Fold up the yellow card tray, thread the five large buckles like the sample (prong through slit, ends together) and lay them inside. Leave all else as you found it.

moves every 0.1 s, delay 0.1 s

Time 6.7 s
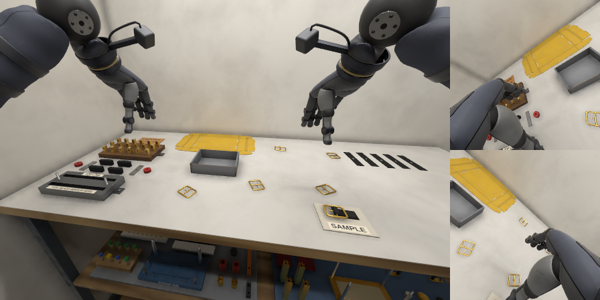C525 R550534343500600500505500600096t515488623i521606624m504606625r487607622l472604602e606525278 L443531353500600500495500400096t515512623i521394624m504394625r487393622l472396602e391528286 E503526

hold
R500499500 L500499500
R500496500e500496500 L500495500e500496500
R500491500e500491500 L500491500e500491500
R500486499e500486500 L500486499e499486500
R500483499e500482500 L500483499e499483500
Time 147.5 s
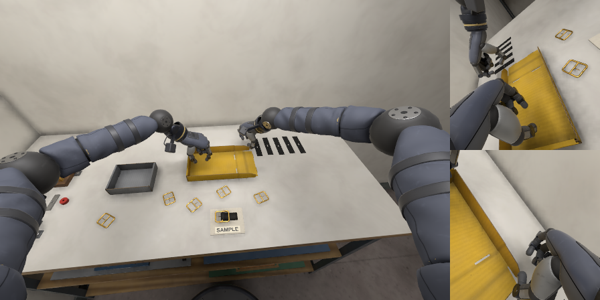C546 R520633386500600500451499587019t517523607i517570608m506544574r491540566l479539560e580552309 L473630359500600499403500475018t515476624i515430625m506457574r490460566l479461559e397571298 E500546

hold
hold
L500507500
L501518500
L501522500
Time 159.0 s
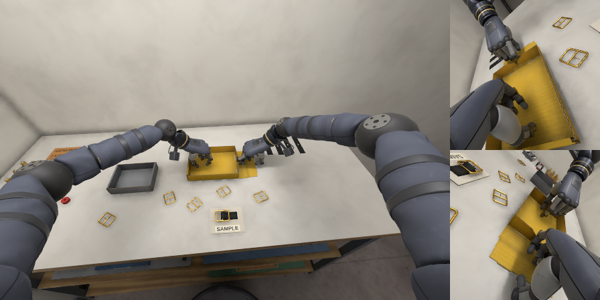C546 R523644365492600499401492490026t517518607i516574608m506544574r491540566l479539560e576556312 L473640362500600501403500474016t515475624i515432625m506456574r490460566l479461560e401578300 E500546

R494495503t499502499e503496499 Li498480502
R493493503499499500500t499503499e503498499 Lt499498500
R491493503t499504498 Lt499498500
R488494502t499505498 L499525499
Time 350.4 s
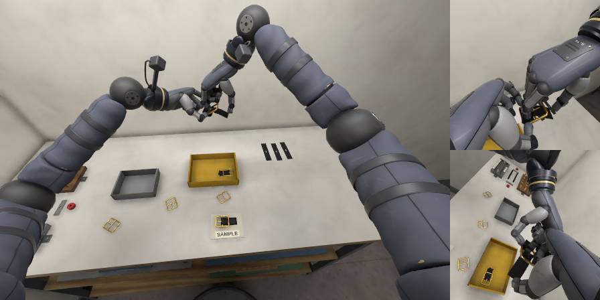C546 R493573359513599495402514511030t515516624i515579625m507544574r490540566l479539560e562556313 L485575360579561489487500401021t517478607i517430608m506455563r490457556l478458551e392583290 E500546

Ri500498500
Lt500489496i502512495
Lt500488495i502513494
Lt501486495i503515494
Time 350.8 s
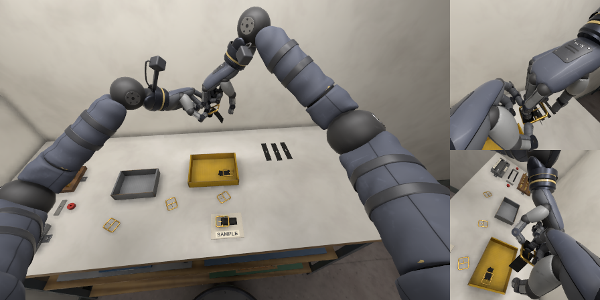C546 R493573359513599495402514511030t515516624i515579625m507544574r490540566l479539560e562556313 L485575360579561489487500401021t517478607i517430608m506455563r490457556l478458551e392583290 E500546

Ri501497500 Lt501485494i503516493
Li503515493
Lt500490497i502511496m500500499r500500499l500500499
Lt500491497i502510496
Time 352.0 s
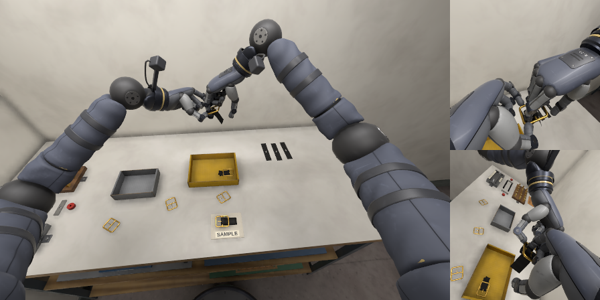C546 R494575359499600496401499511029t515516624i515577625m507544574r490540566l479539560e568563311 L485575360579561489487500401021t517478607i517430609m506455562r490457555l478458550e392583290 E500546

hold
hold
hold
Ri501499500
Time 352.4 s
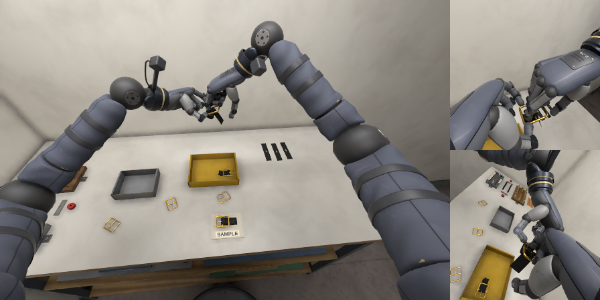C546 R494575359498600496401499510029t515516624i514578625m507544574r490540566l479539560e568564311 L485575360579560489487500401021t517478607i517430609m506455562r490457555l478458550e392583290 E500546

hold
hold
R499499500499501502500
R498497500498501504500
R498495501499501504500
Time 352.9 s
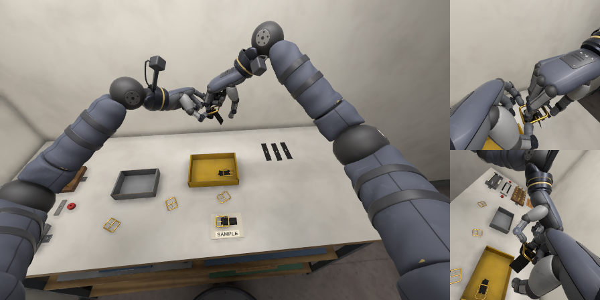C546 R494575359496600495401497511029t515516624i515578625m507544574r490540566l479539560e568564311 L485575360579560489487500401021t517478607i517430609m506455562r490457555l478458550e392583290 E500546

R497493501500501503500
R496491500500500502500
R497490500501500502500i500501500
R499487501501500502500
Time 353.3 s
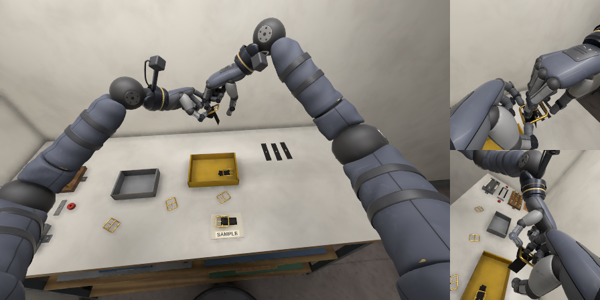C546 R492572359492600495401493512029t515516624i515577625m507544574r490540566l479539560e567564311 L485575360579560489487500401021t517478607i517430609m506455562r490457555l478458550e392583290 E500546

R502483501500500502500
R508475500500500502500
R512471500
R509480500
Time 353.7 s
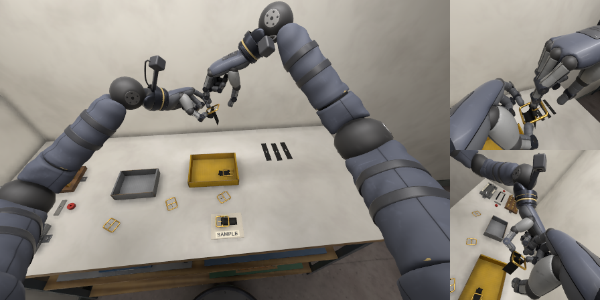C546 R494563359489599496401490512030t515516624i515578625m507544574r490540566l479539560e568560312 L485575360579560489487500401021t517478607i517430609m506455562r490457555l478458550e392583289 E500546

hold
hold
hold
hold
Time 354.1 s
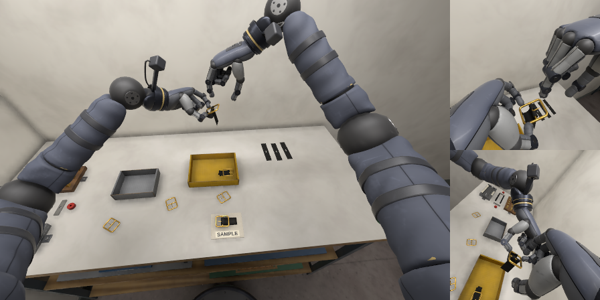C546 R496560359489599495401490512030t515516624i515578625m507544574r490540566l479539560e568557312 L485575360579560489487500401021t517478607i517430609m506455562r490457555l478458550e392583290 E500546

R501500499
hold
hold
R506500497506500499500t501503500i500497500
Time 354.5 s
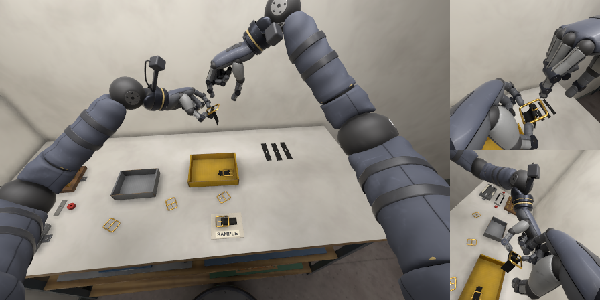C546 R496560359489599495401490512030t515516624i515578625m507544574r490540566l479539560e568557312 L485575360579560489487500401021t517478607i517430609m506455562r490457555l478458550e392583290 E500546

R513502494513500497500t501512500i500488500e525507493
R516505489521501496500t500512500i500488500e534511490 L501499500500500502500
R514509485527501495500t500511500i500488500 L501498499500500505500
R508512483529500495500t500502499i500496499 L501498499501501509500
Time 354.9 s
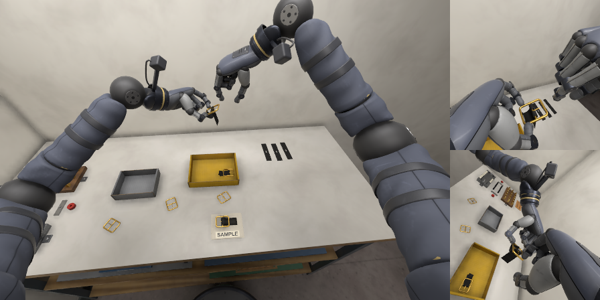C546 R501562357494598519401492511013t515527624i515567626m507544574r490540566l479539560e577560310 L485575360578562489487499401021t517478607i517430609m506455562r490457555l478458550e392582290 E500546

R503514484529500495500t501506498i501492498m500500498r500500498l500500498 L500498500502501512500
R499516485530500494500t500501500i500499500m499500500r499500500l501500500 L499497501502501514500
R496516485530500494500t500502500i500497500 L500497500502501516500
R494516485529500495500t500505499i501494498m500500498r500501498l500500498 L501496500502501516500
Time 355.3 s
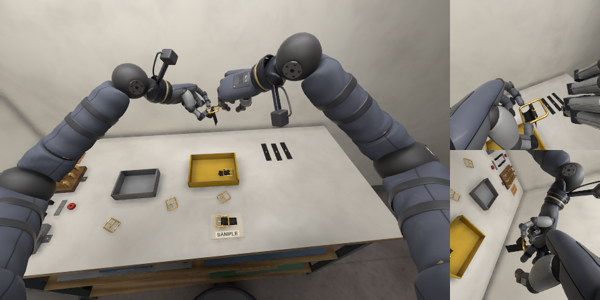C546 R502567352502580560400496508006t516531624i516561625m506544573r490540565l479539559e589568304 L484575360565575490485499401021t517478607i517430609m506455562r490457555l478458550e394577294 E500546

R493517487529500495500t500499500i500501500m500500501r500500501l500500501 L501496500502501516500
R491517489530500495500t500502500i500499500m500500501r501500500l500500501 L501498500501501513500
R489516491530500494500t499498502i499504502r500500502 L500499500501500510500
R487515493530500494500t500501500i499500500 L500499500501500506500
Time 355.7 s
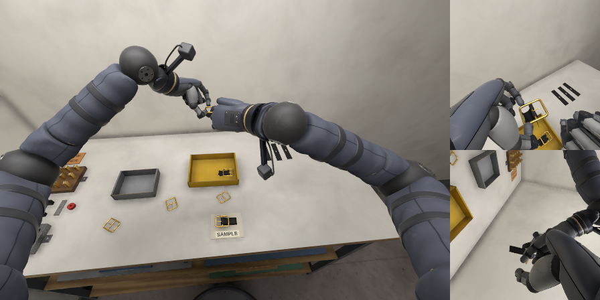C546 R499573347507546589400500508003t516533624i516559625m506544574r490540565l479539560e592577299 L484574360547588491484498401021t517478607i517430609m506455562r490457555l478458550e397569299 E500546

R485514496530500495500t499499500i499502500
R483513500530501495500i500501500
R481510504530501495500
R482506508525500496500
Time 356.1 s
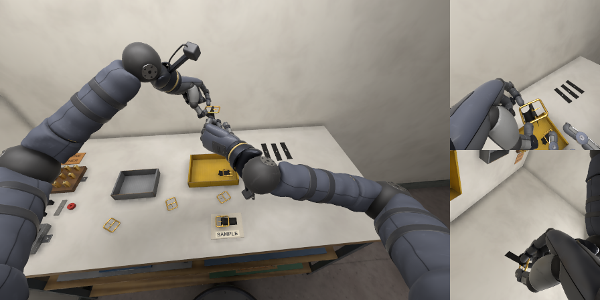C546 R492578347510503599401504510005t515532624i516561625m506544574r490540566l479539560e589591294 L484574360544589492484498401021t517478607i517430609m506455562r490457555l478458550e399568300 E500546

R485502510518500497500
R491500507510500498500
hold
hold
